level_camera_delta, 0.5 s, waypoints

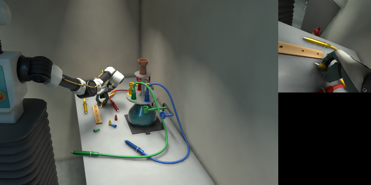R -239 908 1660, 0 100 0, -98 0 22, 12, tips 15 36 122, 23 64 124, 6 61 123, -10 40 61, -21 39 55. Base. Camera 922, 0 44 90, 100 -1 0

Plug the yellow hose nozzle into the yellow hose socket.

R521454499498503484488t503521492i498485496m500489497r500501496l500500497 B500500500
